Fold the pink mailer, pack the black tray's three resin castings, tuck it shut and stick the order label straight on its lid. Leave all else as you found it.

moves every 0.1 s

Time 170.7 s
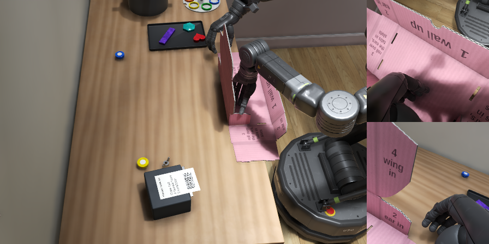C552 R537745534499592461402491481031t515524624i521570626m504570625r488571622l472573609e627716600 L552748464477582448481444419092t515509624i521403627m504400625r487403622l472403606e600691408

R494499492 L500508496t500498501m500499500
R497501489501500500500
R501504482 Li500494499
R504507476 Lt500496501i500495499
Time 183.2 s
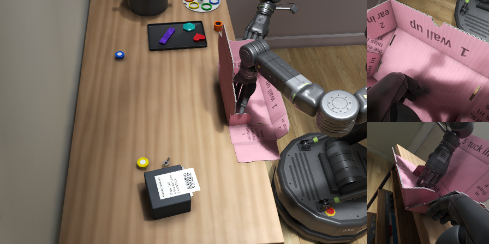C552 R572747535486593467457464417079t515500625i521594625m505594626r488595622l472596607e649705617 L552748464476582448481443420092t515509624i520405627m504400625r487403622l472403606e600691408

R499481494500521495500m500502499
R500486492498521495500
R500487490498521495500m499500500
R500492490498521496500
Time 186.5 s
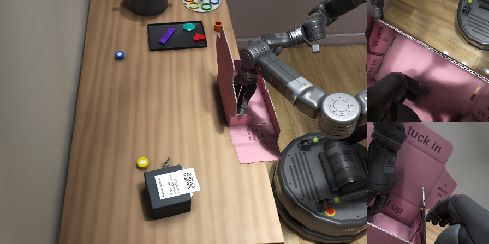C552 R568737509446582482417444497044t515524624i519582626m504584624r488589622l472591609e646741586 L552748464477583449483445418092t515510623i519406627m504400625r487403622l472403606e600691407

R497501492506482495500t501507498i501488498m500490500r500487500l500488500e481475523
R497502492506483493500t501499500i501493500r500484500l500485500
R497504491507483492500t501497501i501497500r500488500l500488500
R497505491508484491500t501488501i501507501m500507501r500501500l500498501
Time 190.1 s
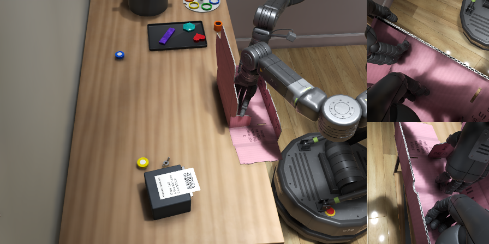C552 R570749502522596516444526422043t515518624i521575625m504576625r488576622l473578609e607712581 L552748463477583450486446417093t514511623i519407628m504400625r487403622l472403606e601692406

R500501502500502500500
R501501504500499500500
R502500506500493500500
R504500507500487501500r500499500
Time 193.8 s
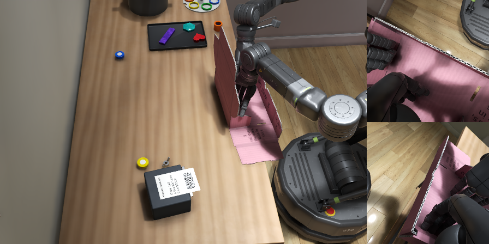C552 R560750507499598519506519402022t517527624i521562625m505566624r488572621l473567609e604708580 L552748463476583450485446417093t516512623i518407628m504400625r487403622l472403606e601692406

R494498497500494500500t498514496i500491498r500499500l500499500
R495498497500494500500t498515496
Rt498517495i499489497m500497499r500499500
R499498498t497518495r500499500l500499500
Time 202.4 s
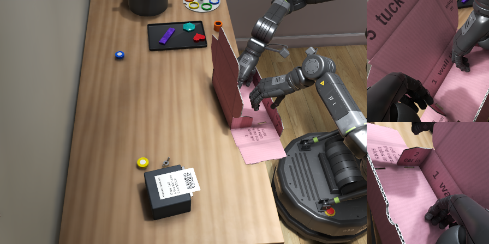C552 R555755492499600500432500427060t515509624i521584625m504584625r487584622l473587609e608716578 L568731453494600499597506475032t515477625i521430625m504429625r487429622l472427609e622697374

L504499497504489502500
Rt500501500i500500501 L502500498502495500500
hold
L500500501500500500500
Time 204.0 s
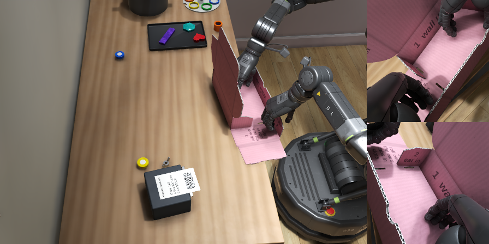C552 R555755492499600500432499427060t515509625i521584626m504584625r487584622l473587609e608716578 L580745447523597497596477488032t515477625i521430625m504429625r487429622l472427609e625700374

Ri500501499 L489520499500501500500
L483510499500504501500
Rt501502500 L477503499500508501500
Rm500502500 L473499502500512501500
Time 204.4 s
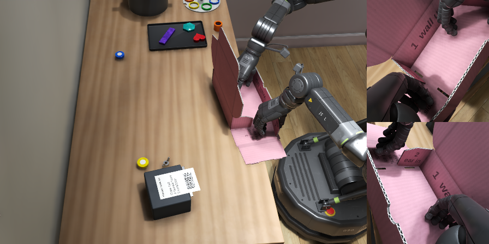C552 R555755492499600500432499427060t515509624i521585625m504584625r487584622l473587609e608716578 L573750447522597495595477481033t515478625i521430625m504429625r487429622l472427609e625702375

Ri500500501 L473498507500514501500
Rt501502500 L475498514500514501500
Rm500501501 L478498519500514501500t500497499
Ri501499500 L482498525501514501500
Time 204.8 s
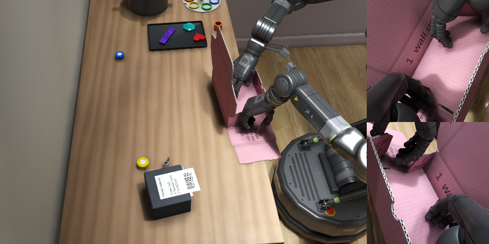C552 R555755492499600500432499427060t515510624i520585626m504585625r487584622l473587609e608716578 L564749451520598491590478463033t514478624i521430625m504430625r487429622l472427609e620702379

Ri501498500 L488499528500512500500
L494499529500506499500m499500500e482499521
Rm501500501 L499500528498499497500t502497500e482498523
Rt501501500 L504501526498492495500
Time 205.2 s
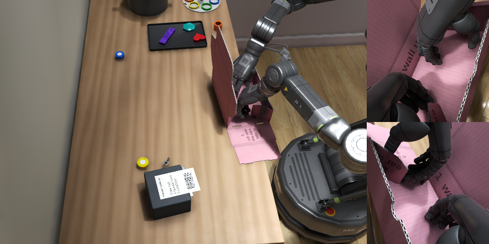C552 R555755492499600500432499427060t515510624i521585625m504585625r487584622l473587609e608717578 L562750462522597489587475458032t514477624i521430625m504430625r487429622l472427609e613702387

L509502524497489494500
L511502518498489495500
Rt501501501i500498500 L511501512498492496500
Rm500500501
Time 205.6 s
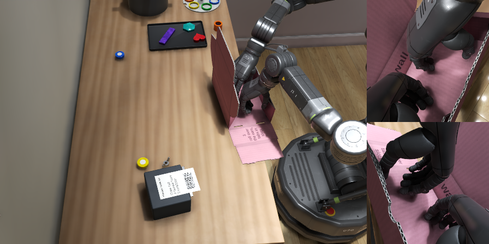C552 R555755492499600500432499427060t514509624i522584625m505584625r487584622l473587609e608716578 L566750468529595490590469470029t514474624i521430625m503430625r487429622l472427609e609703394

Lt503502501
Ri499500500 L501500501t503503501
Rm499501501
Rt503503501 Lt503503500
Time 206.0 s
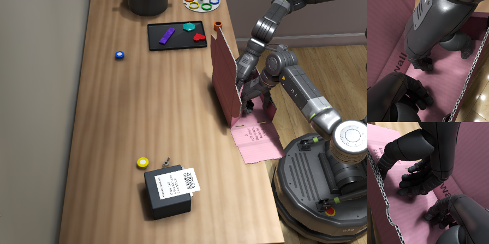C552 R555755492499600500432499427060t514508624i521583625m504584625r487584622l473587609e608716578 L566750468530595490590469470030t515475625i521430625m503430625r487429622l472427609e609703395

L498498497500500502500
Ri500501500 L490487487502501507500
Rt503504500 L484475477505502513500t502503500
Rt501503500i500499500m500499500 L489461473506506516500t500502500
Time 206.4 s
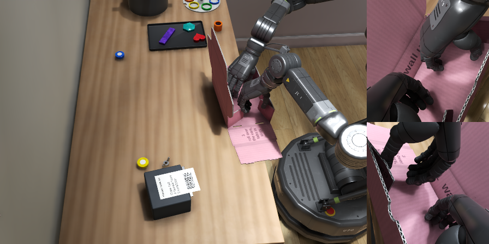C552 R555755492499600500432500427059t516510625i521584625m503586626r487584622l473587609e608716578 L563745464519598493592479467033t517477624i521430625m503430625r488430622l472428609e611701390

Rt500506500i500496500m500497500 L498458475506509515500
Rt499507500m501496500 L502470485t499500500
Rt500505500i500498500m501497500 L502487494501503503500t498499500
Rt500503500m501498500
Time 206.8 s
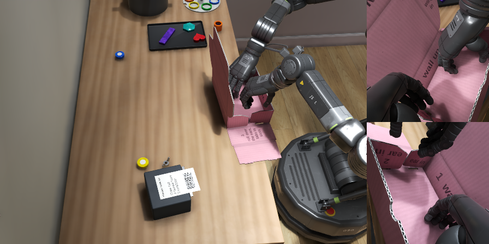C552 R555755492499600500432500427057t515511625i521582625m504584625r487584622l473587609e608716578 L563735458508600496591491459033t516478624i521430625m503430625r487429622l472427609e617698381

Ri500501500
Rt500501500m500499500 L499500500500500500500
hold
Rt501500500 L500500500
hold
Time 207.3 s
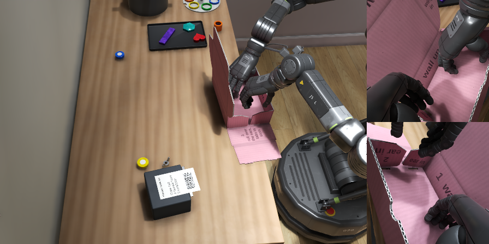C552 R555755492499600500432500427057t515510624i521582625m504584625r487584622l473587609e608716578 L562735458508600496591491459032t515477624i521430625m503430625r487429622l472427609e617698381

Ri500502500m500500501 L501500500t500502500i500498500m501498500r500498500l500498500
L510499493501505501500t500505500i500495500m501495500r500495500l500495500
L523497483503512504500
L537496471504519506500t500503500m500497500e545493455
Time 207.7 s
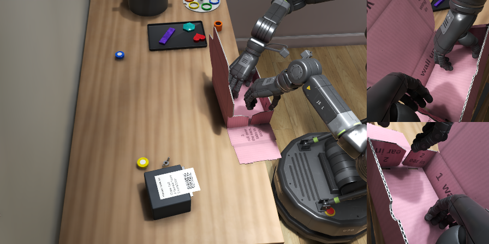C552 R555755492499600500432499427058t515510624i521583625m504584625r487584622l473587609e608716578 L568735454505600498586495450041t515481624i521425625m504425625r487425622l472423609e621698376

L546496465505523507500
L549500464507525508500
L549507467509525509500
L542517475511522509500
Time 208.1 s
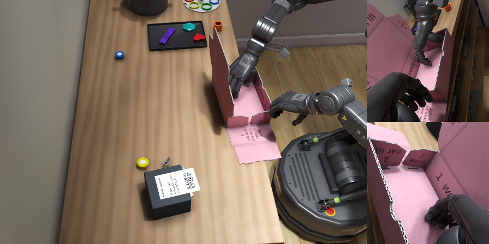C552 R555755492499600500432499427058t515510624i520583625m504584625r487584622l473587609e608716578 L586736442494600507566510425042t515482624i521425625m504425625r487424622l472422609e646693358

L534526483513519510500
L527531489514516509500
Rt501499500 L519534492513512508500
L512535495512508507500
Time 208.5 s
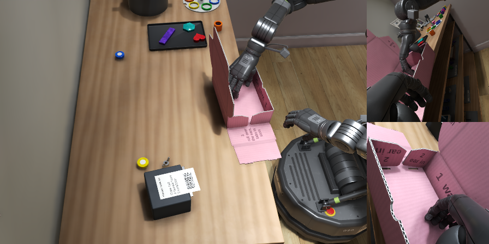C552 R555755492499600500432499427058t515510624i520583625m504584625r487584622l473587609e608716578 L596747438486595527548531418042t515482624i521425625m504425625r487424622l472422609e665689352

L508537497511506507500e513516501
L505539499510504507500e512529505
L502541501510503506500
L499544502511502506500
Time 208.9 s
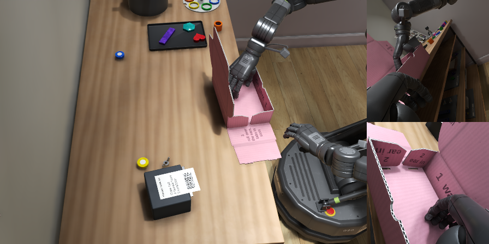C552 R555755492499600500432499427058t514510624i520583625m504584625r487584622l473587609e608717578 L597762438480589541540546421042t515482624i521425625m504425625r487424622l472422609e669698353

L498550503513502507500
L497556504514501508500e524573536
L490555503514500507500e520574546
L479547501512499506500e508567551
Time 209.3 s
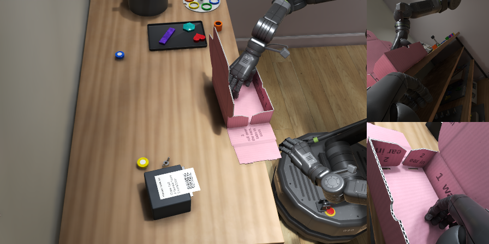C552 R555755492499600500432499427058t514510624i520583625m504584625r487584622l473587609e608717578 L594782439472577557534564431042t515482624i521425625m504425625r487424622l472422609e677724366

L464526499509497505500e489547542
L455505498506496504500e477526528
L462480498504496503500e481505507
L480464500502497501500e494491491
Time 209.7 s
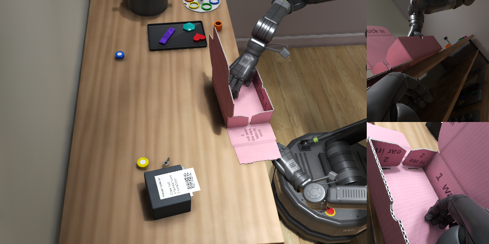C552 R555755492499600500432499427058t515510624i521583625m504584625r487584622l473587609e608717578 L580782439465570562534571438042t515482624i521425625m504425625r487424622l472422609e671737378

L495455500501499500500e503482481
L499455500500501500500e502479480
L498456501500503500500e497479481
L495456503500504500500e492480483
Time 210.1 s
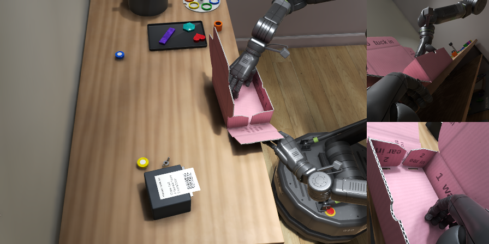C552 R555755492499600500432499427058t515510624i520583625m504584625r487584622l473587609e608716578 L580765439467570563533571438041t515482624i521425625m504426625r487424622l472422609e671729370

L491458508501505500500e486483488
L486462513501505500500m500498500e479488494
L481469517500506500500e472493500
L477475517500507500500m500497500e468498505
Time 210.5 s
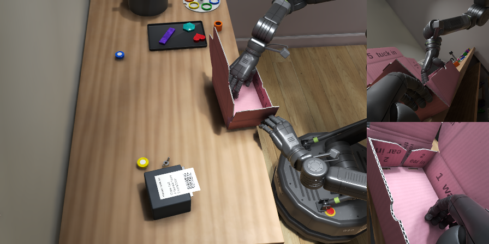C552 R555755492499600500432499427058t514510624i520583625m504584625r487584622l473587609e608716578 L574751443471570566528572436041t515482624i521425625m504427625r487424622l472422609e664724367

L475478512502507501500e469501509
L474477507505506502500m499496501
L475477507503505501500
L476478511499506500500m500499501
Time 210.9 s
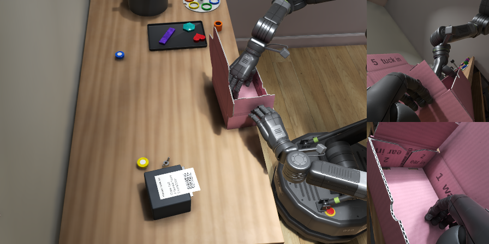C552 R555755492499600500432499427059t514509624i520583625m503583625r487584622l473587609e608716578 L565743446476567570522574437039t515482624i521429624m504425625r487424622l472422609e652725371

L479483518492506498500i500496501m500499500
L483489522486506496500i500493501m500498501
L489495522482505495500i500490502m500497501
L494499519481503495500i500487502
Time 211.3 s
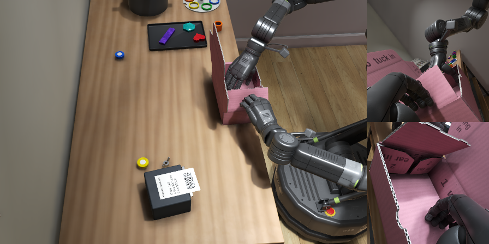C552 R555755492498600500432499427061t513506624i520583625m503581625r487584622l473587609e608716579 L560739452484579559520561423037t515482624i521433624m504427625r487424622l472422609e639718373

L497503516480502495500i500485502m500496501
L498505514480502495500i501484502m500496501e476475502
L498508512480502495500i501485502
L498509510479502495500i501488501m500501500
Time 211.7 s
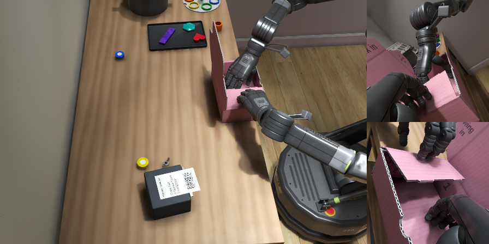C552 R555755492498600500432499427061t513506624i520583625m504582625r487584622l473587609e609716579 L559740455491592537521538410046t515482624i521417626m504424625r487424622l472422609e630709373

L498510506481502495500i500499500
L499510504484502496500i500507499
L500509501490501497500i500509499
hold
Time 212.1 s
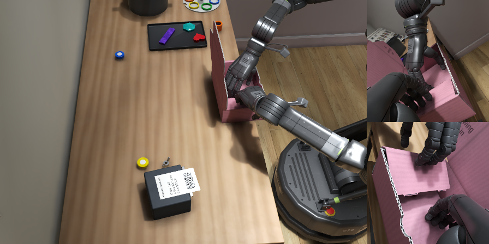C552 R555755492499600500432499427061t513506624i520584625m504582625r487584622l473587609e608716579 L558741456495598521520522404043t515482624i521423625m504424624r487424622l472422609e624704376

L501509499
Lm500500502
Lm500501502
hold
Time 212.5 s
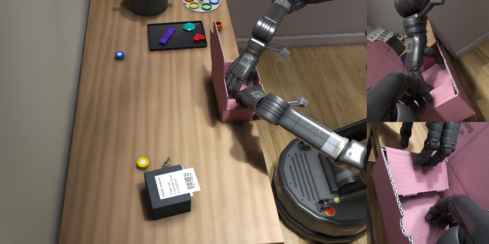C552 R555755492499600500432499427061t513506624i520584625m504582625r487584622l473587609e608716579 L558741456495598521520522404043t515482624i521424625m504423625r487424622l472422609e624704376

hold
Lm500503501
L501506499
L500501502m501505500
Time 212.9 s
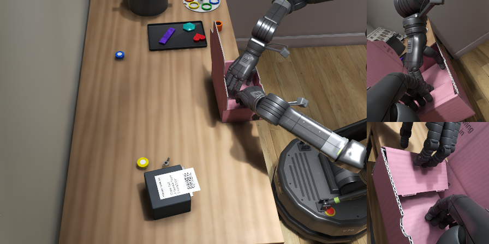C552 R555755492499600500432499427061t513506624i520584625m504582625r487584622l473587609e608716579 L558741456495598521520522404044t515482624i521424625m504422626r487424622l472422609e624704376

L500498505498501499500
L499501508499503499500m501505499
L498505510499504499500
L497507512500505499500m500501500
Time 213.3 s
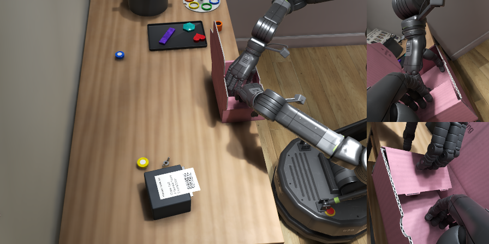C552 R555755492499600500432499427061t513506624i520583625m504582625r487584622l473587609e608716579 L558741460496598520517521404041t515482624i521424625m505428625r487424622l472422609e622704379

L497507511499505500500
L498505507m499499500
Lm499498500
hold
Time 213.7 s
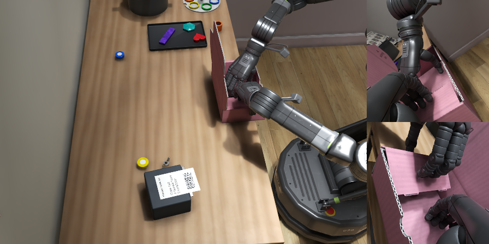C552 R555755492499600500432499427061t513506624i520583625m504582625r487584622l473587609e608716579 L557742462497598520513520403041t515482624i521424625m504427625r487424622l472422609e619704382

Lm500498501
Lt500499500m500499501r500502500l500501500
L500502500498500499500t500495500i500504500r500506500l500505500
L499504501494500499500
L499505501491501499500t500495500i500504500r500506500l501505500
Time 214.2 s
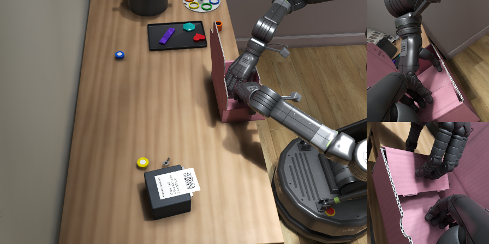C552 R555755492499600500432499427061t513506624i520583625m504582625r487584622l473587609e608716579 L557743462498599516513516402037t515478624i521428625m504425625r487430622l472427609e618704382

L499505501490501499500t500496500i500504500r500506500l501505500
L499505501490501498500t500501500i500504500r500506500l500505500
L498506501489501498500t500494499i499502500m500503499r500501499l500501500
L498506501489501498500
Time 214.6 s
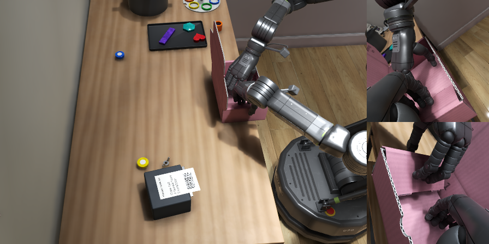C552 R555755492499600500432499427061t513506624i520584625m504582625r487584622l473587609e608716579 L557744462499600502512502401033t515477624i521431625m504427625r488433621l472431609e615701385

L497506501489500498500r500498500e489489509
L497506501490500499500t500494499i500502500m500502500r500501500l500501500
L496506501490501499500i500503500r500500501
L496506501490501499500t499494499m500502500r500501500l500502500
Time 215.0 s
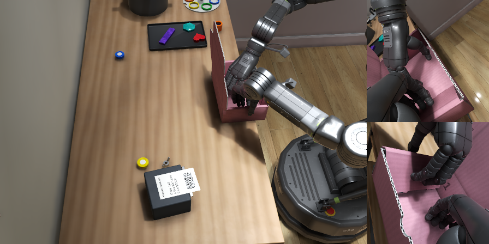C552 R555755492499600500432499427061t513506624i520584625m504582625r487584622l473587609e608717579 L556746462501599489511489401029t516475624i521432625m504429625r488433622l472431609e611697389

L495506501490501499500t499492499i500502500m500502500r500501500
L496507500492500499500t499491498i500503499
L497506499t499490498i500503499m500502500l500502500
L498507499t499489497i500504499m500502499r500501500
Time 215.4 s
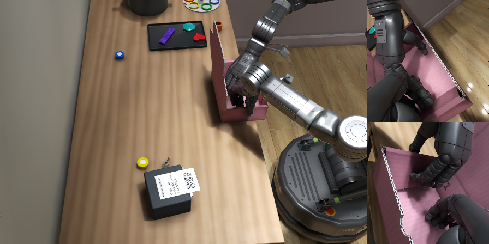C552 R555755492499600500432499427061t513506624i520584625m504582625r487584622l473587609e608717578 L556747461502598481510480402025t517473624i521434624m504431625r488434622l472432609e608695392

L498507500t499488497m500502499
L499507500t499488497r500502500
L499507500t499487497i499503500m500502500
L499507500t499486497i499503500
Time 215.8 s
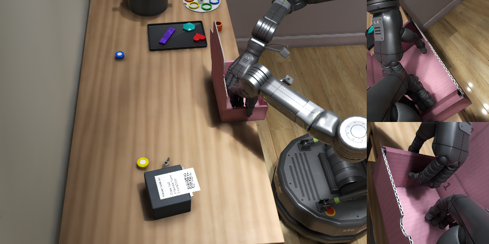C552 R555755492498600500432499427061t513506624i520584625m504582625r487584622l473587609e608717579 L556748461502598480510480403021t516471623i521437624m504433624r488436621l472433609e608696392

Lt500485496i499504499m500502500r500502499
L499505500t500484496i500504499m500502500l500501500
Lt500483495i500505499m500502500l500502500
Lt500482495i500506499
L499505500t500481494i499507498m500503499r500501500
Lt501479494i499508498m500504499l500501500
L499505499t501478493
hold
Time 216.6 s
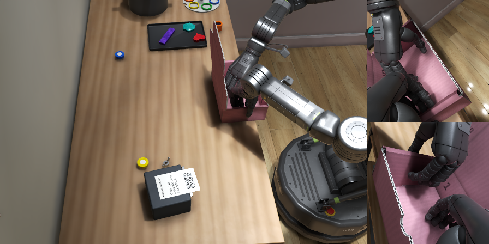C552 R555755492499600500432499427061t513506624i520584625m504582625r487584622l473587609e608717579 L556748460502598481510481402018t516469624i521437624m504435625r487437621l472436609e608696392

Lt501477492i500510497m501505498r500502499
Lt501476491i500511497m501506498r500503499
L499505499
Lt501474490i499511497m500506498
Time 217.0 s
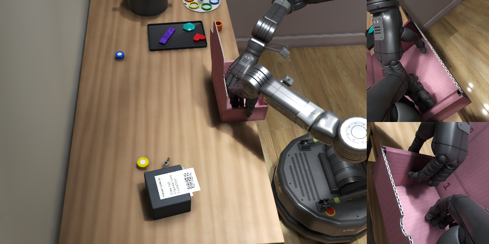C552 R555755492499600500432499427061t513506624i520584625m504582625r487584622l473587609e608717579 L556748460502598481510481402018t516469623i521438624m504435624r487437621l472436609e608696392

L499505499
L499505499t501472489i499512496m500506497
hold
Lt502471488i499513496m500507497r501503499
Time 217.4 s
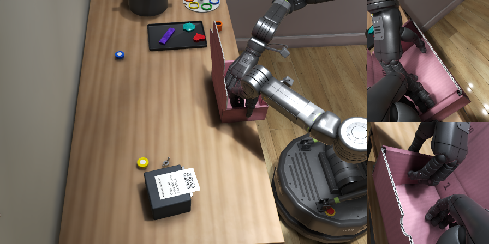C552 R555755492499600500432499427061t513506624i520584625m504582625r487584622l473587609e608717579 L556748460502598481510481402017t516468623i521438624m504435624r487438621l472436609e609696392

L499505498t502470487i499514495
hold
hold
hold
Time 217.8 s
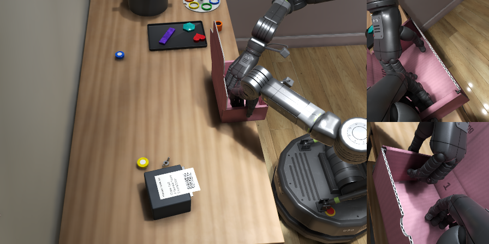C552 R555755492498600500432499427061t513506624i520584625m504582625r487584622l473587609e608717579 L556748459502598481510481402010t516464622i520440623m504438623r488439620l472436609e609696391

Lt502472488i500514496m500507498r500502500l500502500
L499504501r500502500
Lr500503499l500502500
Lr500503499
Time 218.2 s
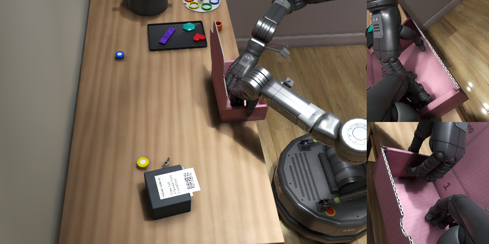C552 R555755492498600500432499427061t513506624i520584625m504582625r487584622l473587609e608717579 L556748459502598480511480403005t516462622i521442624m504441623r488441620l472438609e609696391

L499504502t502473488i499514495m501505499r500501500l500503500
hold
hold
Li499514494m500505497r500502500
R502507501t502503501i501501500m500503500r500501500l500501500
